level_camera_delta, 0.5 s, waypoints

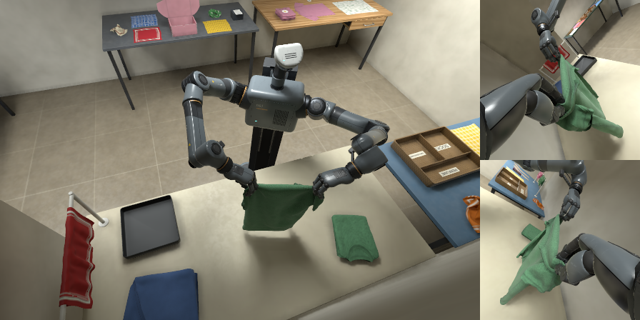R 57 811 457, 16 98 -15, 95 -19 -23, 0, tips 18 47 120, 25 62 125, 6 59 124, -13 54 121. L 343 810 449, -17 97 -15, 97 19 17, 0, tips 16 -46 120, 25 -60 125, 6 -59 125, -13 -53 121. Base. Camera 1252, 3 81 59, 100 -4 0

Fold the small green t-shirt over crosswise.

R498508580515504499500t504527484i498477490m500489494r500500500 L500510580516496500500t506472484i498524489m500511495r500500500
